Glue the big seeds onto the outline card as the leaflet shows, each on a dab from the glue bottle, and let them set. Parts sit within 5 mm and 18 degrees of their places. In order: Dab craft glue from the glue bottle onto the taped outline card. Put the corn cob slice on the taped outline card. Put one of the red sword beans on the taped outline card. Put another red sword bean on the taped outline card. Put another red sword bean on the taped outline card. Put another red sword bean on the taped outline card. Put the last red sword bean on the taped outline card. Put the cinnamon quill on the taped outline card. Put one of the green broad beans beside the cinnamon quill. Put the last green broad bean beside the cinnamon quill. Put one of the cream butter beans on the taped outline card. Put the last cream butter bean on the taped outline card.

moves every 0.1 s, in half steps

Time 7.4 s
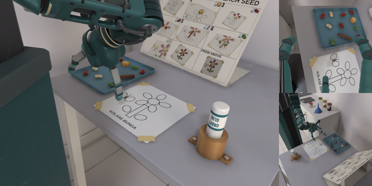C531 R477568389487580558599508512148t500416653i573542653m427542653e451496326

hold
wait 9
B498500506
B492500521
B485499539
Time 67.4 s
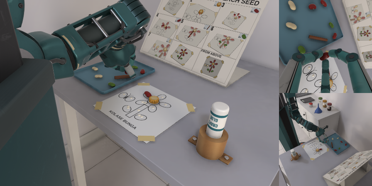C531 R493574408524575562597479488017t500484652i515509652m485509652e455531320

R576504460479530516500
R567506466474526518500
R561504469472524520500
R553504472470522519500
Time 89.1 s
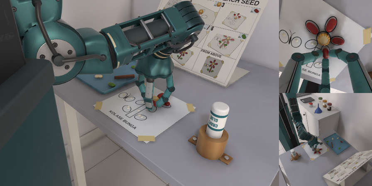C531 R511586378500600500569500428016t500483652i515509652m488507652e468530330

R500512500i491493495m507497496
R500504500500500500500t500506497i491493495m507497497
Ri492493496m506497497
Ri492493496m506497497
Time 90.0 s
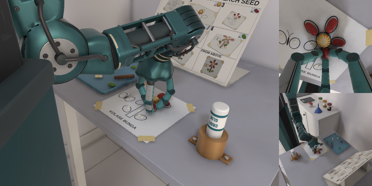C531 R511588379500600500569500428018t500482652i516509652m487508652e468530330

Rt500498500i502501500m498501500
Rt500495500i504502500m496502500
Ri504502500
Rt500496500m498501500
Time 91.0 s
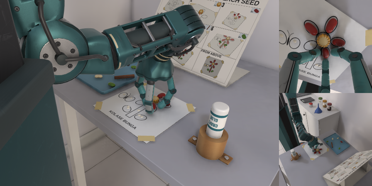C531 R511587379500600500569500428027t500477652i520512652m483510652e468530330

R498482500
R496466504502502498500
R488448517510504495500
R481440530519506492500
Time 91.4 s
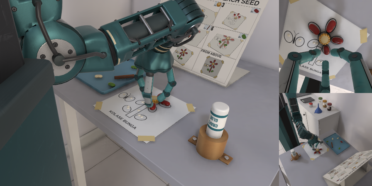C531 R510580380502600503568501427028t500477652i520511652m481511652e467530329

R474452540525510488500
R470472546529512487500
R466488549531512487500
R465496555531512489500
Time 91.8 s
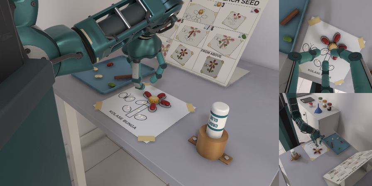C531 R506573389510598519563509423028t500477652i520511652m481511652e458531324

R460500563533514491500
R456502572533516495500
R451502580528516502500
R450502586523516510500
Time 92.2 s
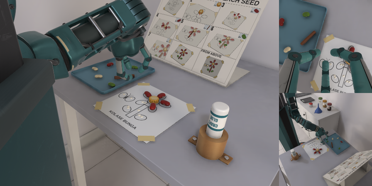C531 R497573403518590539556523420028t500477652i520511652m481511652e453530317

R450502590515516515500
R450504592506516519500
R450504592498516520500
R448506592490518521500
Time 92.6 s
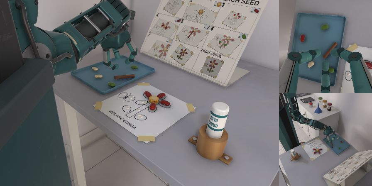C531 R485574424513590543541535415028t500477652i520511652m481511652e458531324

R450506592484518521500
R452506588480516518500
R461506573481514514500
R471504552483510511500
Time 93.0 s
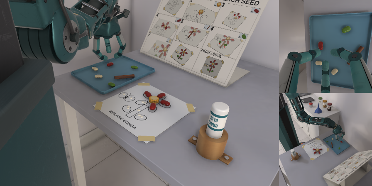C531 R475575442505596529526527407028t500477652i520511652m481511652e463528344

R484502527491506507500
hold
hold
hold
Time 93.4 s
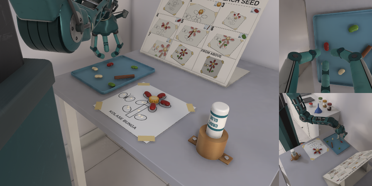C531 R472576445503597525522524405028t500477652i520511652m481511652e463527349

R501508506488494501500t500499500m499500500
R503520512476490500500
R505528516472488500500
R505534514474488502500
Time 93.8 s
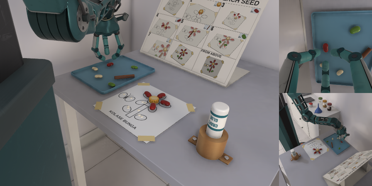C531 R473580447502599512528511405029t500477652i520511652m480511652e465524358

R503532510480490502500
R501530506486492503500
R500524502492496501500
R502518500
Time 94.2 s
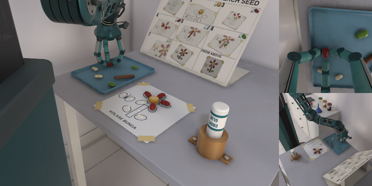C531 R473586448500600500533500406029t500477652i520511652m480512652e467519367

R500510500
R500504500500500500500
hold
R500500500
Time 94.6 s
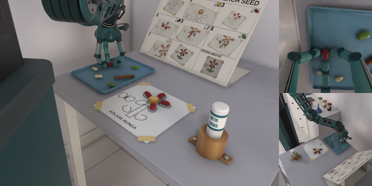C531 R473587448500600500533500406029t500477652i520511652m480511652e467518368

Rt500502501i499499501m501499501
Rt500504500i497498500m503498500
Rt500505500i496498500m504498500
Rt500505500i496497500m505497500
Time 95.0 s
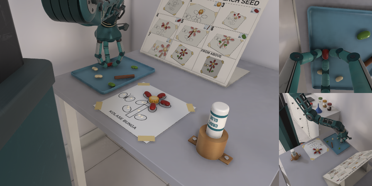C531 R473587448500600500533500406022t500481652i517510652m483510652e467518368

Rt500504500i496498500
Rt500505500i496498500m504498500
Rt500502499i497498499m503498499
Rt500505497i493496496m507496496
R500500500t500506496i491495495m509495495
R500486498
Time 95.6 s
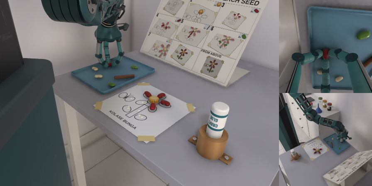C531 R473587448500600500533500406017t500483652i515509652m486508652e467518368

R502468496504500500500m507496496
R507448485512504497500t500504499i495497498m504497498
R513438469518510496500
R516452457525512494500i495497497
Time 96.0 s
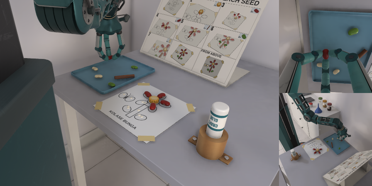C531 R474579446501600506531505405017t500483652i515509652m486508652e466523359

R518472453531514495500t500505498i494496497m506497497
R520488450533514495500t500506497i493496496m507496496
R523496448532516497500i492495496
R523500442532516497500
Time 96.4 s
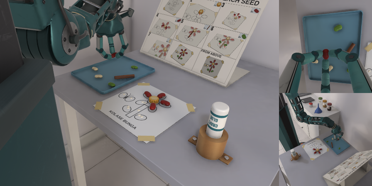C531 R479573435507595530521528406017t500483652i515509652m486508652e462530338

R528502434530520497500
R533500421524524498500
R538500411518526502500
R540502407508528503500
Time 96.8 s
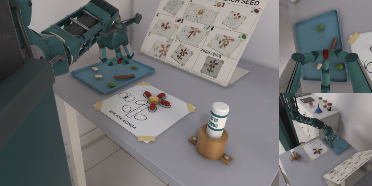C531 R486573420513588545506545411017t500483652i515509652m486508652e455530316

R542504407499528506500
R542504409489528509500
R540506413483528511500
R537508419477526512500
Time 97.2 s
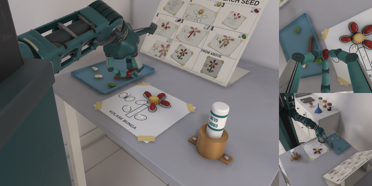C531 R494573402516590540488542410017t500483652i515509652m486508652e447528307

R537510425475524512500
R532508437477522510500
R524508452479518508500
R514504473488510505500
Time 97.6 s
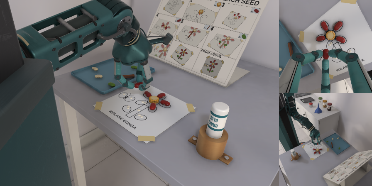C531 R501575386513597521468524408017t500483652i515509652m486508652e445528308

Rt500505498i494496497m505497498
R500500498t500504498i495496497m504498498
R500500500498500500500i495496497
Ri495496497
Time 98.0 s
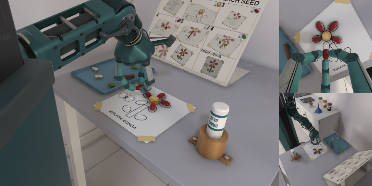C531 R502576385513597518467522408017t500483652i515509652m485508652e445528309

hold
R500504502498500502500
R503518506487500509500
R509534513477500516500
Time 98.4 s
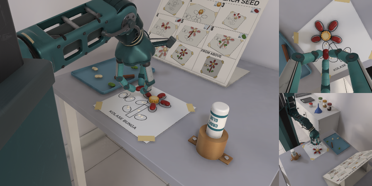C531 R502576385512598517466520408017t500483652i515509652m485508652e447529311

R511544515477500516500
R507546513481500514500i494496497m505497498
R503538506487500509500t500505498i494495497
R500524502i493495496m506496497
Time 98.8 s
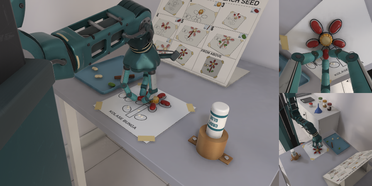C531 R503586387501600501465501406017t500483652i515509652m485508652e455531320

R500512498t500506498i493495496m507496497
Ri493495496
Ri493495497
R500502500i493495496
